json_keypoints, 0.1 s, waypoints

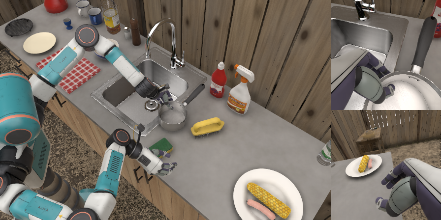R 598 -71 1077, 67 32 -67, 43 -90 0, 30, tips 15 25 122, 21 70 123, 4 70 123, -12 71 119, -28 72 108. L 621 292 950, 46 -34 -82, -12 -94 32, 15, tips 16 -32 122, 21 -64 123, 4 -60 123, -12 -58 120, -28 -61 107. Camera 592 -569 2079, 0 59 -80, 100 -4 -4
{"right": {"points": [517.5, -108.9, 1156.6, 587.8, -48.1, 1076.8, 609.0, -93.0, 1076.7], "thumb": [15.1, 25.3, 121.7], "index": [21.1, 70.0, 123.1], "middle": [4.3, 69.9, 123.1], "ring": [-12.0, 70.9, 119.5], "little": [-27.7, 72.0, 107.9]}, "left": {"points": [565.7, 333.2, 1048.8, 619.1, 275.7, 956.2, 623.2, 309.0, 944.7], "thumb": [15.5, -31.7, 121.7], "index": [20.8, -64.5, 122.8], "middle": [3.8, -59.9, 122.8], "ring": [-12.5, -58.4, 119.7], "little": [-27.7, -61.2, 107.5]}}

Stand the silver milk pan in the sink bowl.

{"right": {"points": [517.3, -108.7, 1156.6, 587.5, -47.6, 1076.8, 609.1, -93.3, 1076.7], "thumb": [15.2, 26.0, 121.8], "index": [20.9, 70.1, 123.1], "middle": [4.3, 70.9, 123.2], "ring": [-12.0, 71.0, 119.4], "little": [-27.6, 71.7, 108.2]}, "left": {"points": [565.5, 332.6, 1048.9, 619.2, 278.1, 955.3, 622.6, 305.2, 945.9], "thumb": [15.0, -35.3, 121.7], "index": [20.8, -61.8, 122.7], "middle": [3.8, -54.9, 122.8], "ring": [-12.5, -52.4, 119.7], "little": [-27.7, -59.5, 107.5]}}
